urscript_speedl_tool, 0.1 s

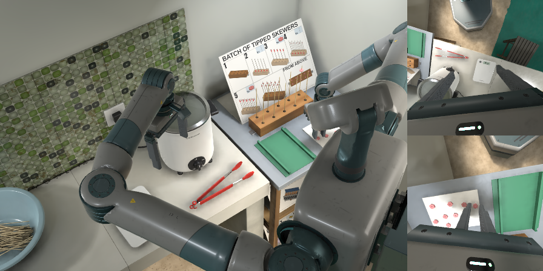R 341 1482 1338, 0 100 0, -96 0 -27, 24. L -182 1107 971, 0 100 0, -53 0 -85, 128. Base. Camera 1518, -6 74 68, 100 8 0

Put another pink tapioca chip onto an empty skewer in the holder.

speedl(in_tool([0.003, 0.002, 0.035, 0.00, 0.00, 0.00]), a=5) # right
rq_move(208) # right
speedl(in_tool([0.000, 0.000, 0.000, 0.00, 0.00, 0.00]), a=5) # left
rq_move(0) # left
set_base([0.000, 0.000, 0.00])
